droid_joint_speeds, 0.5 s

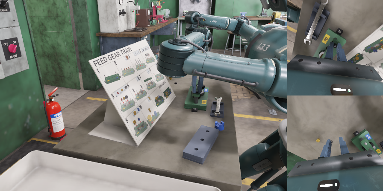R joints 120 75 -105 114 -77 100 -18, 380 -349 987, 1 0 -100, -84 54 0, 26. L joints 98 7 -86 109 -81 92 -149, 314 -49 940, 0 0 -100, 94 33 0, 12. Torso joints 316. Base. Camera 260 812 1274, 29 -88 -39, -95 -30 -2

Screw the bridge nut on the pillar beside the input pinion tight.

[0.00, 0.00, 0.00, 0.00, 0.00, 0.00, 0.00, 0.76, 0.08, 0.00, -0.07, 0.00, 0.06, -0.08, 0.89, 0.80, -0.001, 0.000, 0.000, 0.000]
